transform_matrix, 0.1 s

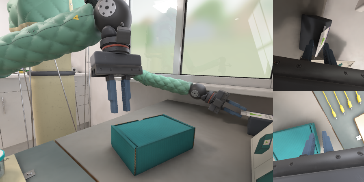R 747 -39 914, 20 -5 -98, -20 -98 1, 20. L 892 539 817, 93 13 -34, 33 5 94, 26. Base. Camera 988 -217 1004, -72 68 -17, 68 73 2
right matrix: 0.959 -0.197 0.203 0.747 -0.192 -0.980 -0.046 -0.039 0.208 0.005 -0.978 0.914; gripper: 0.020
left matrix: -0.134 0.335 0.933 0.892 0.991 0.047 0.125 0.539 -0.002 0.941 -0.338 0.817; gripper: 0.026
base: 0.000 0.000 0.000

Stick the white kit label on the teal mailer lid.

right matrix: 0.959 -0.197 0.204 0.746 -0.192 -0.980 -0.046 -0.039 0.209 0.005 -0.978 0.915
left matrix: -0.134 0.336 0.932 0.897 0.991 0.045 0.126 0.539 0.000 0.941 -0.339 0.817
base: 0.000 0.000 -0.001
